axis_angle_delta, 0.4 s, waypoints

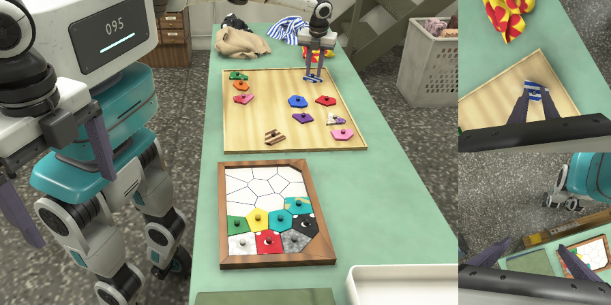R 300 -300 311, 0 0 -100, 0 100 0, 128. L 363 761 40, -1 14 -99, 100 9 0, 30. Base. Camera 662 -503 687, -36 68 -64, 89 46 -2

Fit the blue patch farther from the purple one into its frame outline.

right position: 0.0 0.0 0.0
left position: 0.0 0.0 -0.5; rotation: 0.58 -0.66 0.48 0.1; gripper: 3.0
base: 0.0 0.0 0.0
